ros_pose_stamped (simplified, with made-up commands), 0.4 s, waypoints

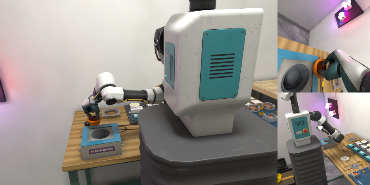R 323 -409 949, -12 -23 -96, 88 -47 0, 5, tips 15 33 125, 15 61 126, 6 44 68, -10 41 60, -21 40 54. Base. Camera 217 497 1384, -12 -93 -34, -99 14 -4
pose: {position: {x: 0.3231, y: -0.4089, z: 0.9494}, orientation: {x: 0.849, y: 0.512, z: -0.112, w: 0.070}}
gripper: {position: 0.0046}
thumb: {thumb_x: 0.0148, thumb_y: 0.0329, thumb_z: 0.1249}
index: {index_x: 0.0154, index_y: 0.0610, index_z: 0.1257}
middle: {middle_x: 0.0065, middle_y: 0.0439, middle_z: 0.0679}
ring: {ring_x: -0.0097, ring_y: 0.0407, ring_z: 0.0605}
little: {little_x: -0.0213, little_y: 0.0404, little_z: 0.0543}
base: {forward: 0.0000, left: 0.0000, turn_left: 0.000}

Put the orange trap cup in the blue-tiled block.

pose: {position: {x: 0.2946, y: -0.3474, z: 0.9327}, orientation: {x: 0.828, y: 0.546, z: -0.110, w: 0.071}}
gripper: {position: 0.0000}
thumb: {thumb_x: 0.0150, thumb_y: 0.0399, thumb_z: 0.1232}
index: {index_x: 0.0162, index_y: 0.0541, index_z: 0.1238}
middle: {middle_x: 0.0064, middle_y: 0.0438, middle_z: 0.0684}
ring: {ring_x: -0.0098, ring_y: 0.0405, ring_z: 0.0606}
little: {little_x: -0.0210, little_y: 0.0404, little_z: 0.0542}
base: {forward: -0.0001, left: -0.0001, turn_left: 0.000}
